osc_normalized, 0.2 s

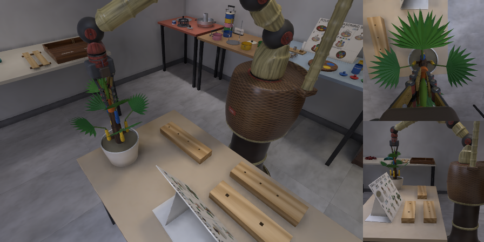R 797 -63 349, 0 0 -100, 96 29 0, 12. Camera 797 706 827, -30 -71 -64, -92 39 0

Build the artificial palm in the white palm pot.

[0.001, 0.001, 0.006, 0.000, 0.000, 0.000, 0.61]
